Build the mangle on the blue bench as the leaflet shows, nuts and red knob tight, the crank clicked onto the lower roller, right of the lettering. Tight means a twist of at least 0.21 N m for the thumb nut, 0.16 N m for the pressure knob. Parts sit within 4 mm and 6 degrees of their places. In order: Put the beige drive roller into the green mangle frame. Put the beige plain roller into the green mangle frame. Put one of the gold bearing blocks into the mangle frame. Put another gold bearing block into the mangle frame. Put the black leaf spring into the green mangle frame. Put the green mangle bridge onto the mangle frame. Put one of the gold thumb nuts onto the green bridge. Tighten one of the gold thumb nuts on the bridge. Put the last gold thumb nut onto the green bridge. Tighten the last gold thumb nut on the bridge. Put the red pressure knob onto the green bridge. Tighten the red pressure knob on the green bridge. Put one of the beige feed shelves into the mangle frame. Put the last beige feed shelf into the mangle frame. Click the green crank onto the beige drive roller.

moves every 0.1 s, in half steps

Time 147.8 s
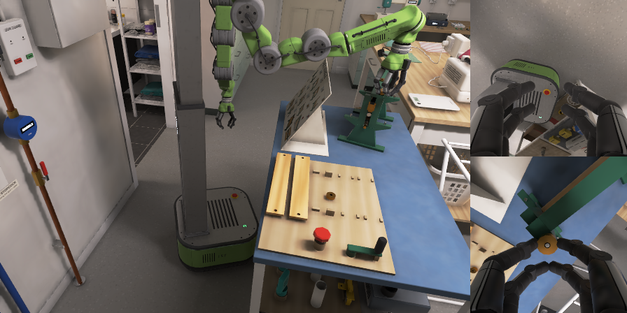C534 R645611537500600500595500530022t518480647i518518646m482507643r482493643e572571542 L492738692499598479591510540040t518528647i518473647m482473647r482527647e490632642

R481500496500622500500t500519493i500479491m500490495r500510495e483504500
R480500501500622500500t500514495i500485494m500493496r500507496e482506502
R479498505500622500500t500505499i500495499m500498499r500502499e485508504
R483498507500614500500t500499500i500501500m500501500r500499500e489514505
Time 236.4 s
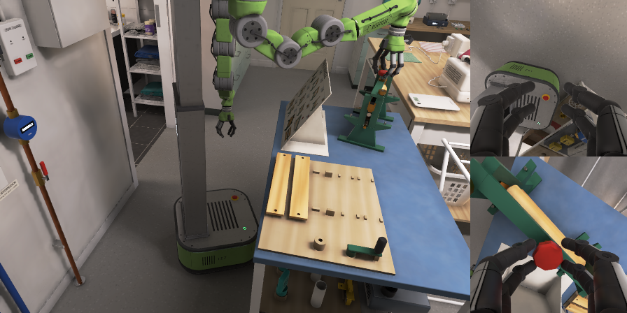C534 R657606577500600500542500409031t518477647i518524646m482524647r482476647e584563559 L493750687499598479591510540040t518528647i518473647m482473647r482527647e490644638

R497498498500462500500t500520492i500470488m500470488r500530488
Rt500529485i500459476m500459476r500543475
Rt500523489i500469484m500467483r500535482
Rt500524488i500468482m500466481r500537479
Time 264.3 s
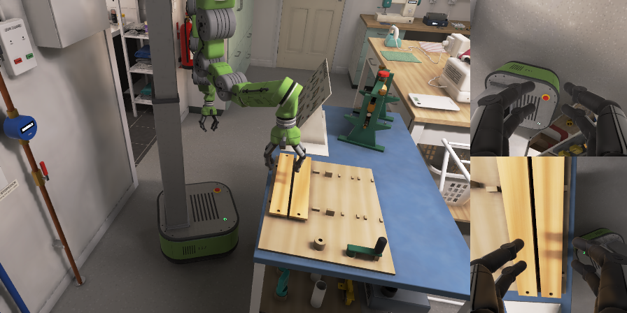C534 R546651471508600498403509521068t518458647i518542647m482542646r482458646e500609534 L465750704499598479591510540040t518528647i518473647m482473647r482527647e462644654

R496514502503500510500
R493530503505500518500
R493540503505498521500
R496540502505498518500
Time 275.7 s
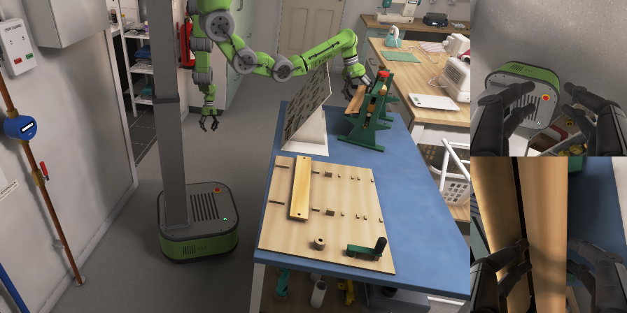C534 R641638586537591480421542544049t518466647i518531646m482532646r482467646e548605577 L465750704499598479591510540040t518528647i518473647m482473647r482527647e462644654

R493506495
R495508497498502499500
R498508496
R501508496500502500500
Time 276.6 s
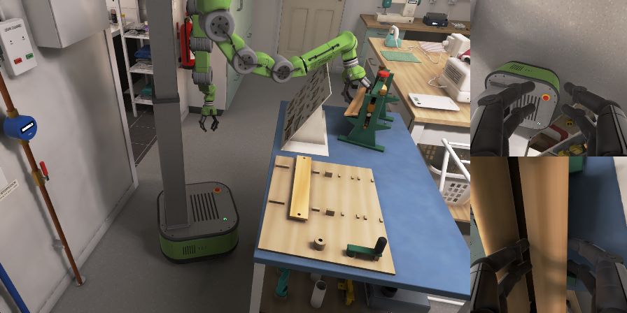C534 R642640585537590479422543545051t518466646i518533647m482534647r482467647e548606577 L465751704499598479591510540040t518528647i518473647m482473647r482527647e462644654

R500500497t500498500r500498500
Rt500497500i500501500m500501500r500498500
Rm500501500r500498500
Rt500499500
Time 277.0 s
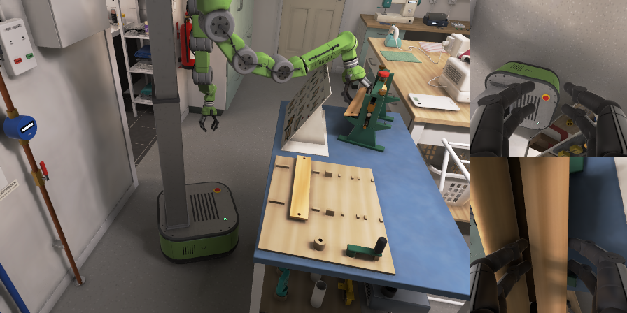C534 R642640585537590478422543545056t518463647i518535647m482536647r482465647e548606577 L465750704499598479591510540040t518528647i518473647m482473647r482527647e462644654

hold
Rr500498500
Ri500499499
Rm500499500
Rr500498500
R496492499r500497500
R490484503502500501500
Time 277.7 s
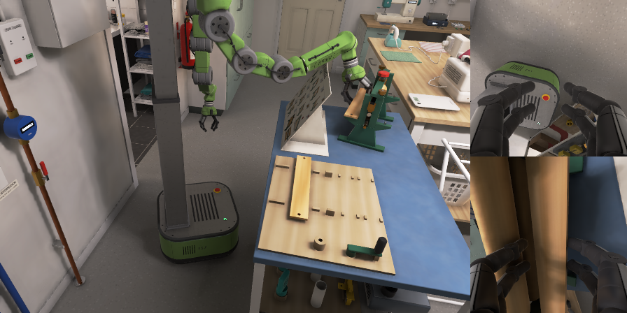C534 R641639585537590479422543545055t518463646i518535646m482536647r482463646e548606577 L465750704499598479591510540040t518528647i518473647m482473647r482527647e462644654

R483472507505500506500r500499500
R477466508506500512500i500501500m500501500
R472456502510500517500i500502501m500501500r500501500
R468450490512498521500
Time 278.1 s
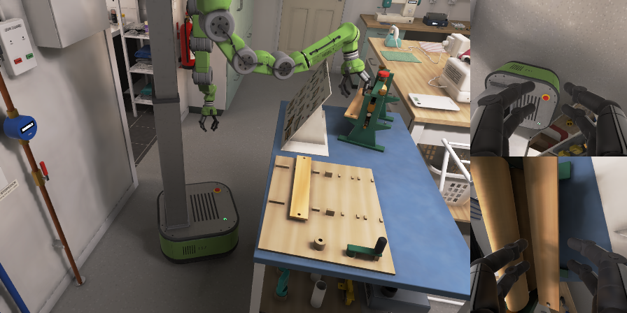C534 R636632587529594484418533547056t518463646i518536647m482536647r482463646e549602577 L465751704499598479591510540040t518528647i518473647m482473647r482527647e462644654

R468444470511498520500
R469442451507498517500
R471442430505496513500
R472444414506496509500
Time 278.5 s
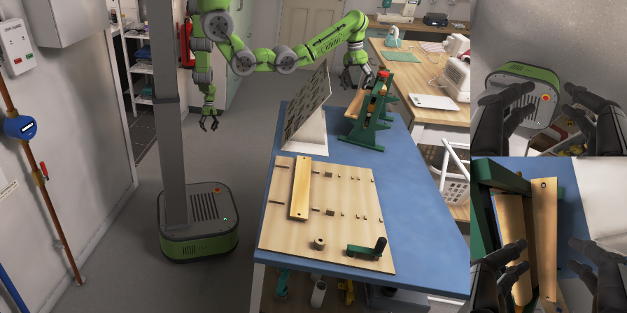C534 R630620576520597490414522546057t518463646i518537647m482536647r482463646e550595571 L465750704499598479591510540040t518528647i518473647m482473647r482527647e462644654

R474448406504496508500e487450449 Le500502500
R473454403503494507500t500497500i500503500m500503500r500497500e480440449 Le502502501
R470464400501494506500e474444450 Le498500499
R468474399501496506500e477460452
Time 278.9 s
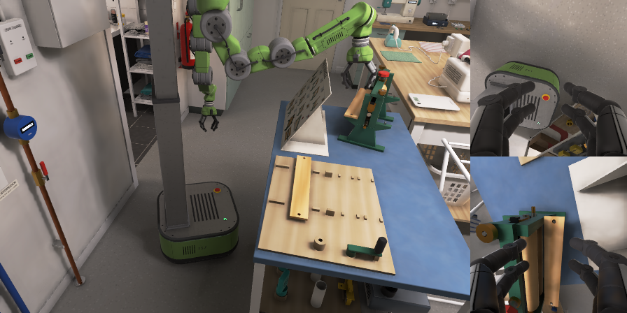C534 R625612556517598492412518544061t518461646i518539647m482538647r482461646e546585560 L465750704499598479591510540040t518528647i518473647m482473647r482527647e462644654

R467484398503496507500e479468451 Le499496504
R467494398503494507500e480476452 Le500500503
R464504399501494508500
R461506399501494506500
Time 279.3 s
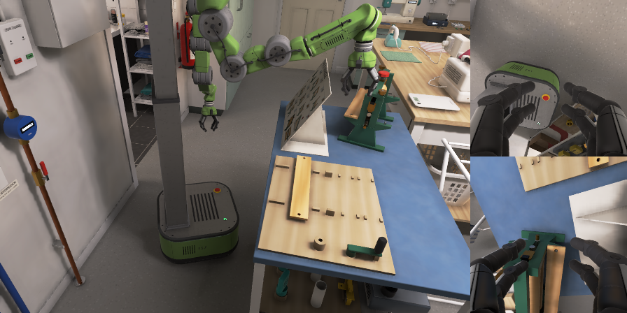C534 R619611537513599495410514541062t518460646i518539647m482539647r482461646e541580550 L465750704499598479591510540040t518528647i518473647m482473647r482527647e462644655

R458508400501496506500
R455510400501496506500
R453512403503494507500
R452516405503494507500
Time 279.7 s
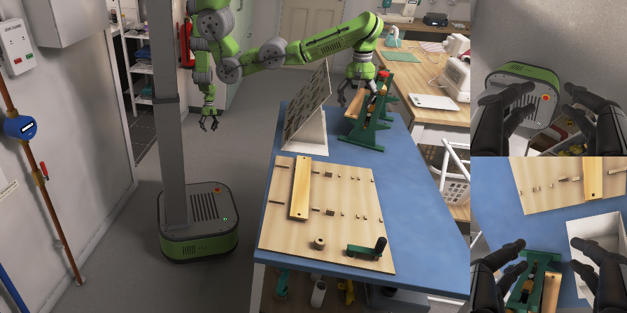C534 R609614514508600498407509537063t518460646i518539647m482539647r482461646e536579541 L465750704499598479591510540040t518528647i518473647m482473647r482527647e462644655

R451522409501496506500
R450528411501496506500
R448534414501494506500
R447538416501494506500
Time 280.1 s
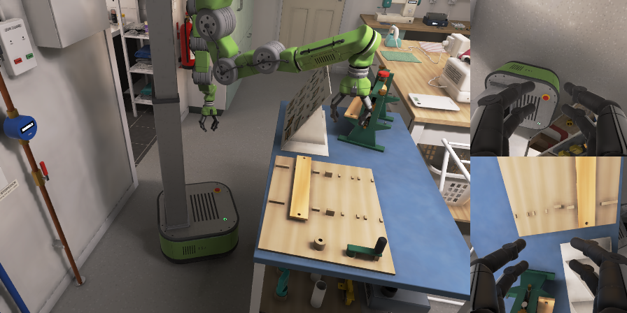C534 R598620495504600499406504533063t518460646i518539647m482539647r482461646e532581532 L465750704499598479591510540040t518528647i518473647m482473647r482527647e462644655

R446542418501496506500
R444542419501496506500
R443542421499494504500
R442542420499494504500e484522464
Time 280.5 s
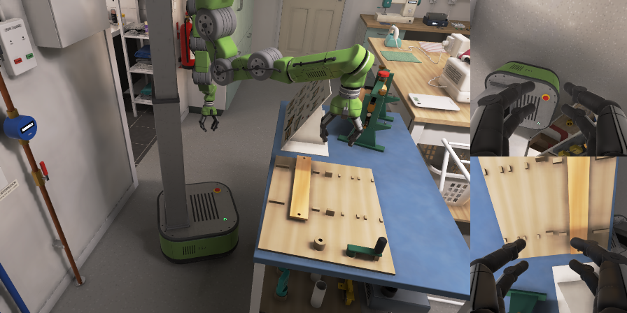C534 R587630478501600501404501529063t518460646i518539647m482539647r482461646e528584525 L465750704499598479591510540040t518528647i518473647m482473647r482527647e462644655

R440542421501496506500e485526462
R439542423501496506500e485524462 Le499506494
R437542423498496506500
R435540425498494506500
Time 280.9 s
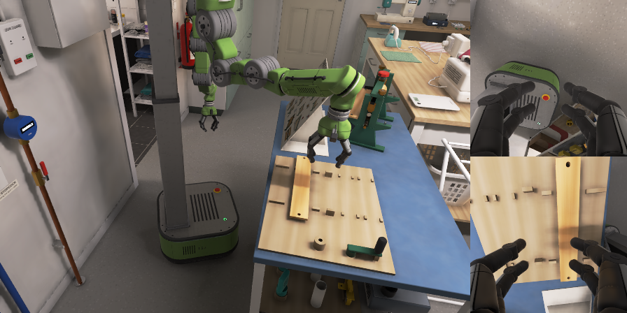C534 R574639461496600501404496527063t518460646i518539647m482539647r482461646e525588516 L465750704499598479591510540040t518528647i518473647m482473647r482527647e462645654

R436542428501494506500
R438542429501496506500
R443536435499496504500
R452530447
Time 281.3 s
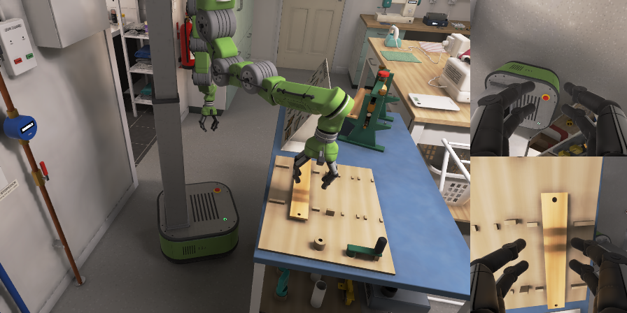C534 R562648446492600503403492523063t518460646i518539647m482539647r482461646e522590508 L465750704499598479591510540040t518528647i518473647m482473647r482527647e462645654

R465520463499498502500
R476512478499498502500
R487504491
hold
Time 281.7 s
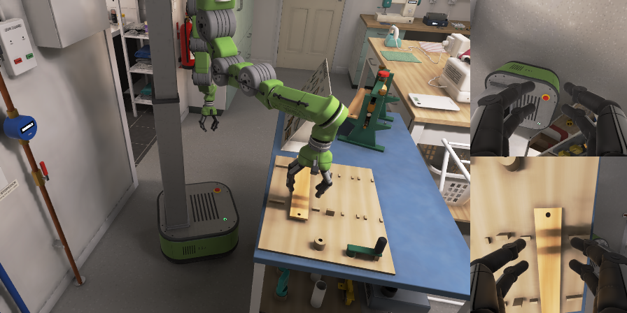C534 R558650442491600503403491522063t518460646i518539647m482539647r482461646e520590504 L465750704499598479591510540040t518528647i518473647m482473647r482527647e462645654

hold
hold
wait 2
R498498503
hold
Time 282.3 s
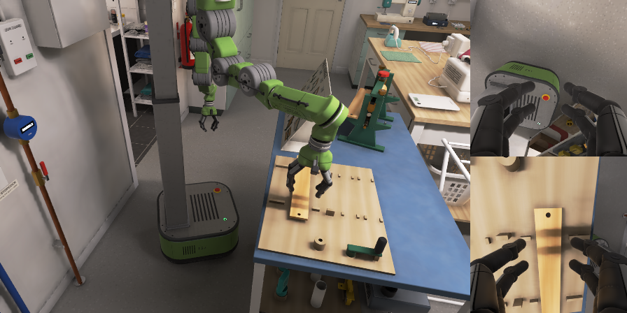C534 R558650442491600502403491522063t518460646i518539647m482539647r482461646e520590505 L465750704499598479591510540040t518528647i518473647m482473647r482527647e462645654

hold
hold
R498516503
R497534505
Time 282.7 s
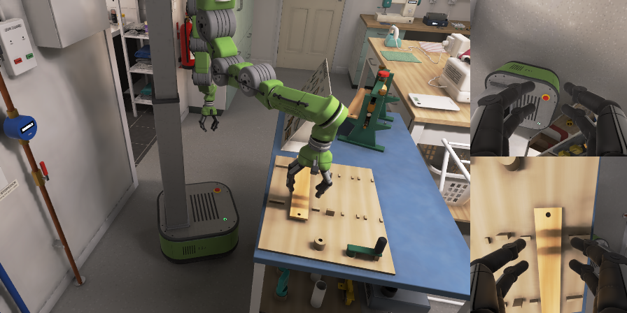C534 R558651442491600502403491522063t518460646i518539647m482539647r482461646e520591505 L465750704499598479591510540040t518528647i518473647m482473647r482527647e462645654

R495548504
R495552504
R493550503
R495540504
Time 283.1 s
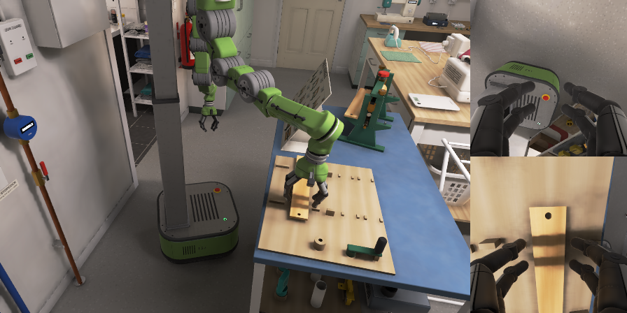C534 R557662443491600503403491522063t518460646i518539647m482539647r482461646e520597505 L465750704499598479591510540040t518528647i518473647m482473647r482527647e462645654

R496524502
R496514502
R497504500
hold
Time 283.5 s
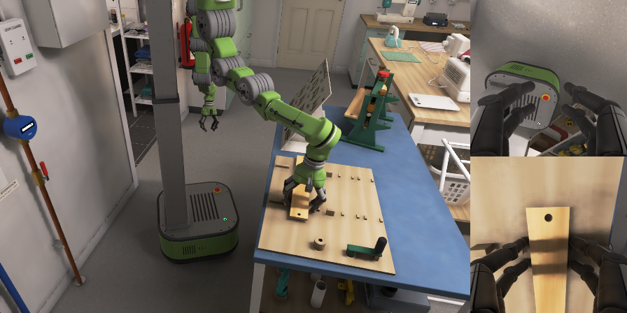C534 R557666443491600502403491522063t518460646i518539647m482539647r482461646e520599505 L465750704499598479591510540040t518528647i518473647m482473647r482527647e462645654

hold
Rt500505500i500495500m500495500r500505500
hold
Rt500505500m500495500r500505500
Rt500505500i500495500m500495500r500505500
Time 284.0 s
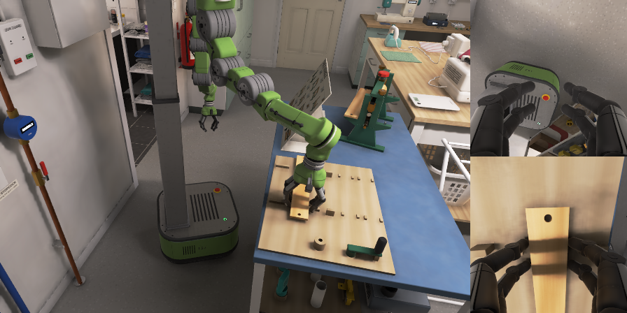C534 R557666443491600502403491522055t518464647i518536647m482536647r482464647e519599505 L465750704499598479591510540040t518528647i518473647m482473647r482527647e462645654

Rt500505500i500495500m500495500r500505500
Rt500500501i500494500m500499500r500505500
Rt500503499i500494499m500494499r500505499
Rt500509498i500486497m500486497r500512497
Rt500515496i500479494m500479495r500520495
Rt500515496i500479494m500479495r500521495
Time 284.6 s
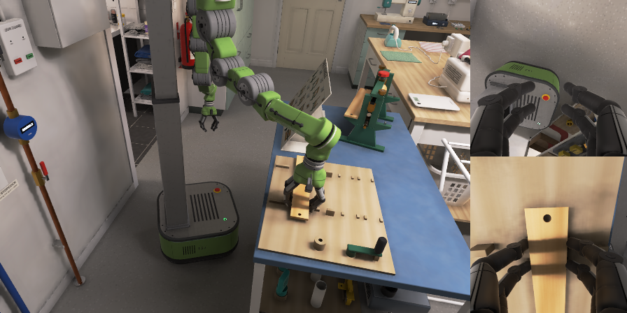C534 R557666443491600502403491522050t518467647i518533647m482533646r482467646e519599505 L465750704499598479591510540040t518528647i518473647m482473647r482527647e462645654

hold
hold
R498488503
R498478503
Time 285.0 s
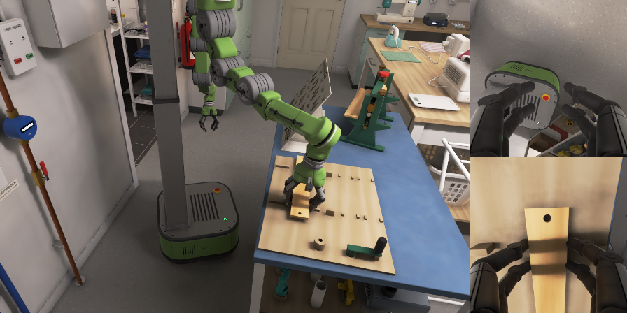C534 R557665443491600502403491522048t518467646i518532647m482532646r482468646e519599505 L465750704499598479591510540040t518528647i518473647m482473647r482527647e462645654

R499470502
R499466502
R499462502
R497464500
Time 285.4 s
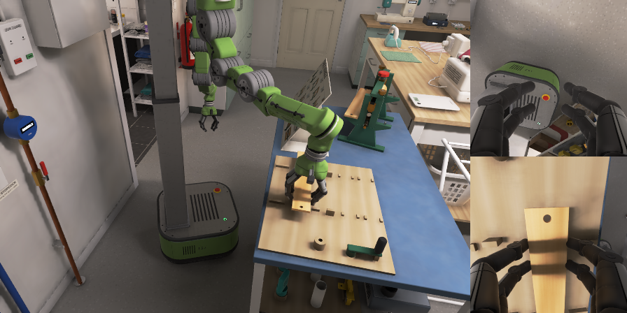C534 R557658443492600502403491522048t518467646i518532646m482532646r482468646e519596506 L465750704499598479591510540040t518528647i518473647m482473647r482527647e462645654

R496472502
R497480500
R498490503
R499494502
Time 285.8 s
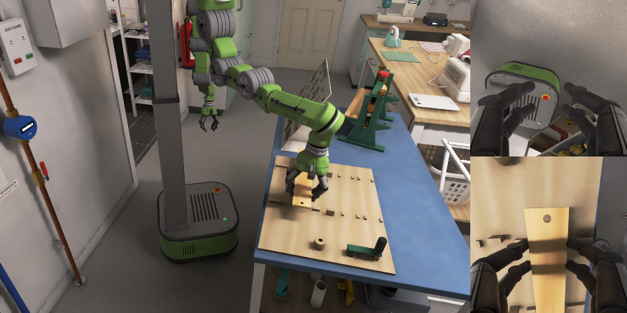C534 R557655443491600502403491522048t518467646i518532646m482532646r482468646e519594506 L465750704499598479591510540040t518528647i518473647m482473647r482527647e462645654

hold
R499496502
R500494503
R514480508502510501500
R532462513502520501500
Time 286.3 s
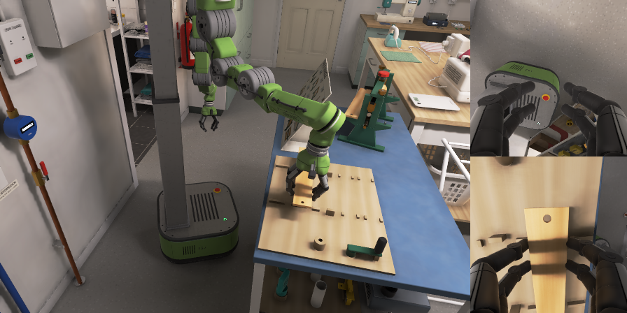C534 R558654443491600502404491525048t518467646i518532646m482532646r482468646e520593505 L465750704499598479591510540040t518528647i518473647m482473647r482527647e462645654

R552446520502528501500
R562438524503534502500
R568428528503538502500
R566424534505542503500e546458493 Le500498500
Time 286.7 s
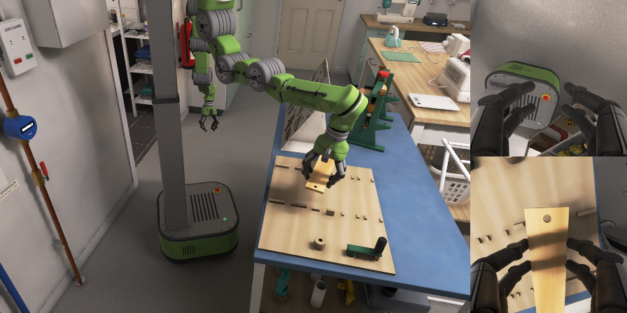C534 R571642448490599506412489546048t518467646i518532646m482532646r482468646e528584504 L465750704499598479591510540040t518528647i518473647m482473647r482527647e462645654

R564424541505542503500
R562424544504542501500
R557424550504542501500
R552424554504542501500
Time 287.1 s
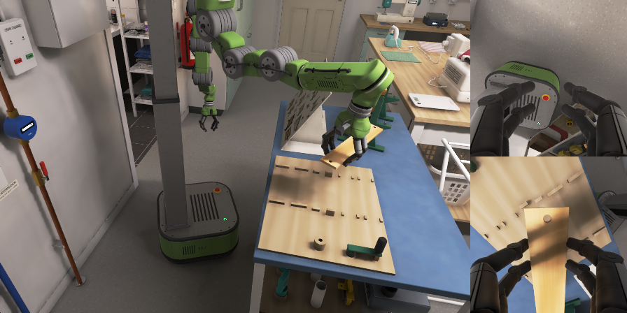C534 R585627457491599511431485571048t518467646i518532646m482532646r482468646e537575504 L465750704499598479591510540040t518528647i518473647m482473647r482527647e462645654

R549426559506542502500
R545428561506540502500
R538434557504536501500
R530444548504530501500
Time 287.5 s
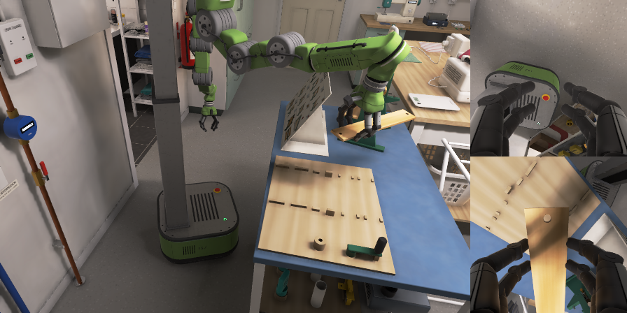C534 R595612469494598517454482587048t518467646i518532646m482532646r482468646e541566508 L465750704499598479591510540040t518528647i518473647m482473647r482527647e462645654

R521458537504522498500
R510474524503514500500
R502486514503506500500
hold
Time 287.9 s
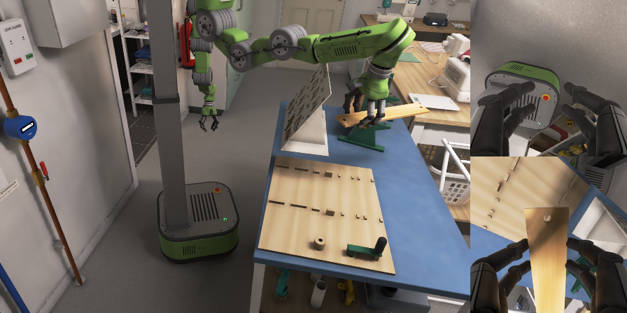C534 R598606475495598519465481592048t518467646i518532646m482532646r482468646e543561510 L465750704499598479591510540040t518528647i518473647m482473647r482527647e462645654

hold
hold
hold
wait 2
R494496501498500499500
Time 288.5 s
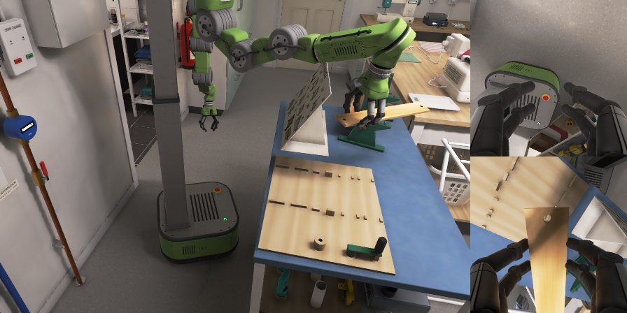C534 R598606475496598519465480592048t518467646i518532646m482532646r482468646e543561510 L465750704499598479591510540040t518528647i518473647m482473647r482527647e462645654

hold
R496498502
hold
hold
B499496506
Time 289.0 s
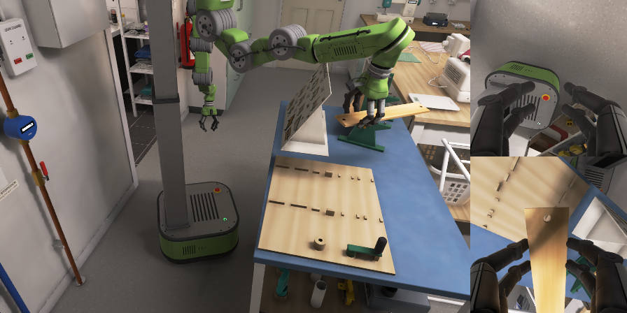C534 R598606475496598519465481592048t518467646i518532646m482532646r482468646e542562510 L465750704499598479591510540040t518528647i518473647m482473647r482527647e462645654

B498490517
B497482531
B496475542
B495468553
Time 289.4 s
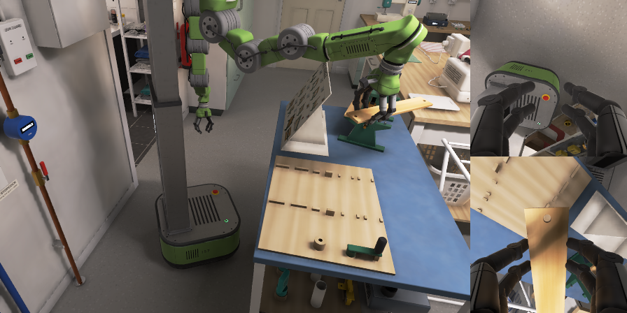C534 R610606482494598518456481588048t518467646i518532646m482532646r482468646e550562511 L456751696501598479587510549040t518528647i518473647m482473647r482527647e459645648

B495463562
B494459569
B494455575
B494453578
